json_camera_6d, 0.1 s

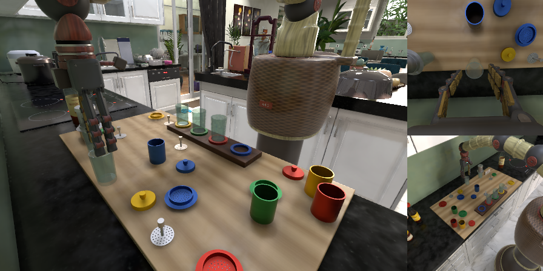R -247 10 460, 0 90 43, 70 31 -64, 70. Camera 341, 1 -90 -43
{"arm": {"position": [-0.247, 0.010, 0.460], "rotation": [0.710, -0.299, 0.637, 0.704, 0.307, -0.641], "gripper": 0.070}}

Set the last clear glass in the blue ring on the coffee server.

{"arm": {"position": [-0.248, 0.016, 0.463], "rotation": [0.711, -0.298, 0.637, 0.704, 0.307, -0.641], "gripper": 0.070}}
